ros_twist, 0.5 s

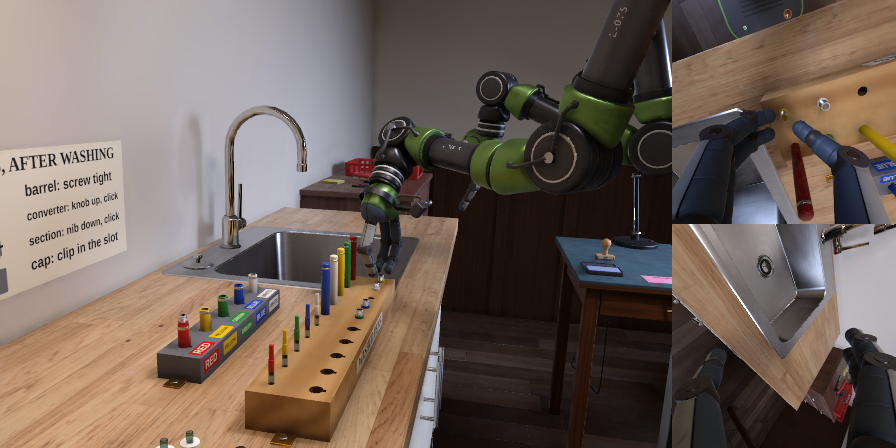R 393 -339 201, 67 -27 -70, 64 -27 72, 126, tips 0 -75 146, 12 74 147, -12 74 147. L 471 16 77, 0 2 -100, 34 94 2, 18, tips 0 18 145, 12 -17 146, -12 -17 147. Base. Camera 260 1032 365, 27 -94 -20, -96 -28 2

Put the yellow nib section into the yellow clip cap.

right_twist: {linear: {x: 0.000, y: 0.000, z: 0.000}, angular: {x: 0.00, y: 0.00, z: 0.00}}
right_gripper: {position: 0.126}
right_thumb: {thumb_x: 0.000, thumb_y: 0.000, thumb_z: 0.000}
right_index: {index_x: 0.000, index_y: 0.000, index_z: 0.000}
right_middle: {middle_x: 0.000, middle_y: 0.000, middle_z: 0.000}
left_twist: {linear: {x: 0.000, y: 0.004, z: -0.013}, angular: {x: 0.00, y: 0.00, z: 0.00}}
left_gripper: {position: 0.018}
left_thumb: {thumb_x: 0.000, thumb_y: 0.000, thumb_z: 0.000}
left_index: {index_x: 0.000, index_y: 0.000, index_z: 0.000}
left_middle: {middle_x: 0.000, middle_y: 0.000, middle_z: 0.000}
cmd_vel: {linear: {x: 0.000, y: 0.000}, angular: {z: 0.000}}
